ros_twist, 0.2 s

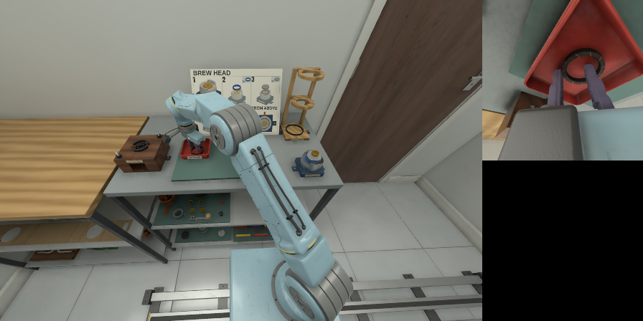R 571 378 31, -1 1 -100, -63 -78 0, 30. Base. Camera 20 181 516, 68 -3 -73, -4 -100 0

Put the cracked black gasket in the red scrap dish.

twist: {linear: {x: 0.008, y: 0.007, z: 0.058}, angular: {x: 0.00, y: 0.00, z: 0.00}}
gripper: {position: 0.030}
cmd_vel: {linear: {x: 0.000, y: 0.000}, angular: {z: 0.00}}
